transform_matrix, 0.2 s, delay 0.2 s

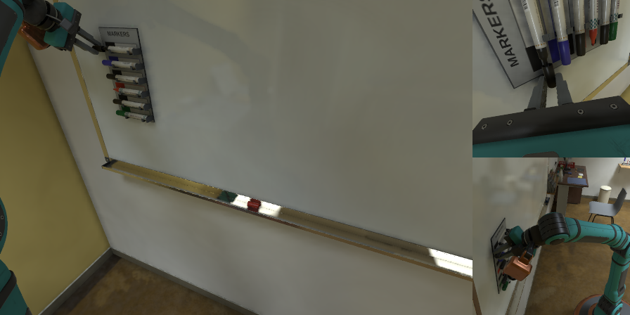R 498 592 1351, 77 28 -58, -54 -20 -82, 17. Camera 221 -278 1432, 63 59 -52, 69 -73 1
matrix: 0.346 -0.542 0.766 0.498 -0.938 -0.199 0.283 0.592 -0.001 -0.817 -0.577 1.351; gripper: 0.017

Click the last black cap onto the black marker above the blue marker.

matrix: 0.347 -0.540 0.767 0.508 -0.938 -0.198 0.284 0.561 -0.002 -0.818 -0.575 1.352; gripper: 0.000
